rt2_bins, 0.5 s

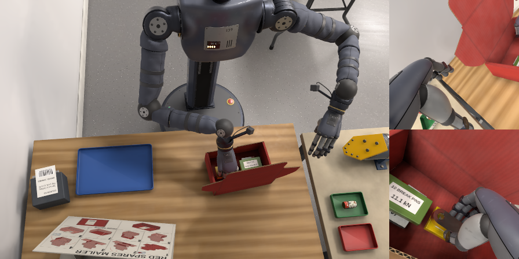R 523 3 36, -2 2 -100, 100 7 -2, 25, tips 15 26 124, 20 66 125, 4 66 125, -12 64 122, -27 63 109. L 504 313 202, 22 -14 -97, -83 49 -26, 96, tips 15 12 123, 21 -106 124, 4 -106 125, -13 -106 122, -28 -104 102. Base. Camera 924 -246 1383, -40 9 -91, 14 99 4

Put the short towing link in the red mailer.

0 128 129 124 128 128 128 227 128 116 132 128 135 130 128 131 129 128 131 129 128 128 128 128 128 128 128 128 128 43 128 115 129 128 140 129 128 139 128 128 137 128 128 134 131 128 128 128
